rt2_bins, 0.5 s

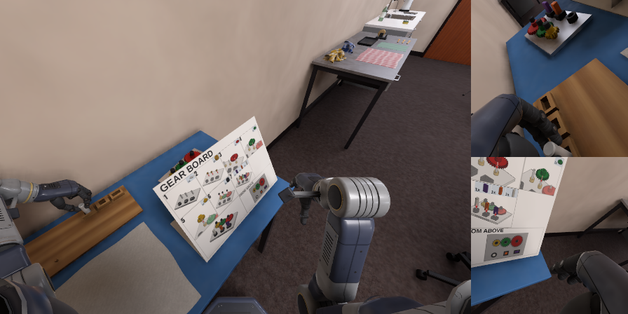R 387 -181 1010, 0 0 -100, 100 0 0, 96, tips 15 -12 123, 21 106 124, 4 106 125, -13 107 122, -28 104 102. L 430 545 900, -2 -2 -100, -75 67 0, 10, tips 15 -34 124, 24 -57 125, 6 -59 125, -10 -40 61, -21 -40 55. Base. Head 0 46. Camera 113 2 1477, 70 0 -72, 0 -100 0

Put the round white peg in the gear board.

0 128 128 128 128 128 128 0 128 128 128 128 128 128 128 128 128 128 128 128 128 128 128 128 128 133 128 128 128 255 128 128 128 128 128 128 128 128 128 128 127 125 127 128 126 128 128 128 128 128
